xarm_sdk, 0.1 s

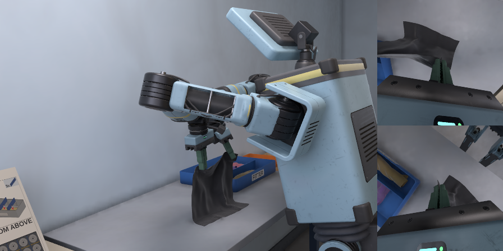R 360 -47 191, -27 -31 -91, -76 65 0, 2. L 359 152 195, 0 -12 -99, 1 99 -12, 3. Base. Camera -451 1272 534, 60 -78 -14, -79 -60 -5
right.set_servo_cartesian([360.4, -46.7, 191.4, 179.7, -24.4, -130.4])
right.set_gripper_position(15)
left.set_servo_cartesian([358.6, 151.7, 194.9, -172.9, 0.1, 179.2])
left.set_gripper_position(22)
base.move(0.0, 0.0, 0.0)

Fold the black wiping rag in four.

right.set_servo_cartesian([388.3, -46.4, 169.5, 180.0, -24.1, -130.3])
right.set_gripper_position(0)
left.set_servo_cartesian([386.5, 151.1, 172.9, -172.8, 0.4, 179.3])
left.set_gripper_position(45)
base.move(0.1, -0.1, 0.0)
